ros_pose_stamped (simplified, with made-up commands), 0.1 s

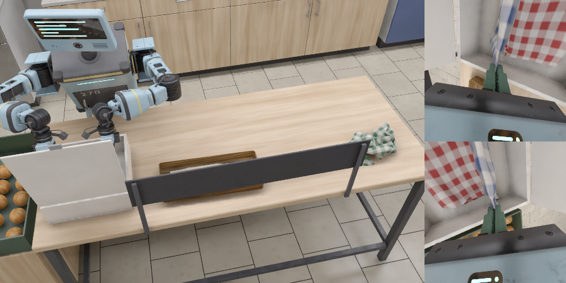R 598 -190 178, 38 1 -92, 93 -1 38, 3. L 599 51 165, 38 1 -93, -93 1 -38, 3. Base. Camera 1771 275 1386, -69 11 -71, 20 98 -3
right_pose: {position: {x: 0.5976, y: -0.1902, z: 0.1784}, orientation: {x: 0.696, y: 0.691, z: 0.142, w: 0.132}}
right_gripper: {position: 0.0028}
left_pose: {position: {x: 0.5988, y: 0.0513, z: 0.1649}, orientation: {x: -0.692, y: 0.696, z: -0.134, w: 0.138}}
left_gripper: {position: 0.0034}
base: {forward: 0.0000, left: 0.0000, turn_left: 0.000}

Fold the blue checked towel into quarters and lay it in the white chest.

right_pose: {position: {x: 0.5825, y: -0.1909, z: 0.1694}, orientation: {x: 0.697, y: 0.693, z: 0.133, w: 0.128}}
right_gripper: {position: 0.0000}
left_pose: {position: {x: 0.5839, y: 0.0514, z: 0.1560}, orientation: {x: -0.693, y: 0.698, z: -0.127, w: 0.133}}
left_gripper: {position: 0.0055}
